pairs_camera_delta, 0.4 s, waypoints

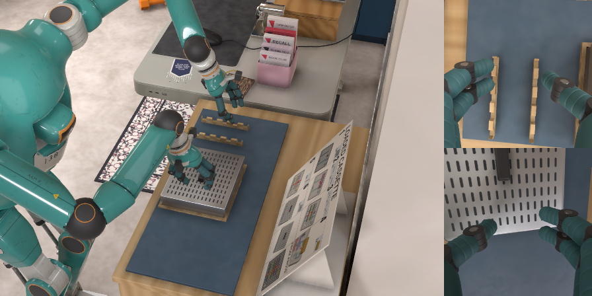R -67 86 1759, 25 61 76, 94 5 -35, 44, tips 0 -31 145, 12 30 147, -12 30 146. L 36 -109 1961, 45 69 58, -26 71 -65, 50, tips 0 34 145, 12 -33 147, -12 -33 146. Base. Camera 2110, 0 -73 -68

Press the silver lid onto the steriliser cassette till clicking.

R: position x=-15 y=+68 z=-83 rotation rx=-6.3 ry=+8.2 rz=-6.2 grip=+5 thumb thumb_x=+0 thumb_y=-2 thumb_z=+0 index index_x=+0 index_y=+3 index_z=+0 middle middle_x=+0 middle_y=+3 middle_z=+0 | L: position x=+0 y=+0 z=+0 grip=-1 thumb thumb_x=+0 thumb_y=+0 thumb_z=+0 index index_x=+0 index_y=+0 index_z=+0 middle middle_x=+0 middle_y=+0 middle_z=+0 | base forward=+0 left=+0 turn_left=+0.0
